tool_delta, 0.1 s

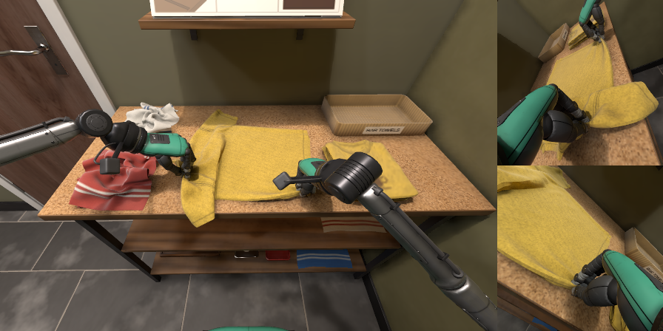R 139 432 306, 1 100 4, -5 -4 100, 0, tips 15 42 125, 23 53 126, 6 51 126, -12 47 121, -27 49 109. L -165 409 347, 11 99 5, -92 12 -37, 0, tips 13 -39 125, 22 -49 125, 2 -48 126, -13 -47 122, -28 -49 110. Base. Head 0 38. Camera 1255, 0 74 67, 100 0 0

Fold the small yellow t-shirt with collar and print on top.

R500501499t504536481i496479490m499489494r500500500l500500500 L494509498504500503500t506463481i497520490m504511494r500500500l500500500 B500500500
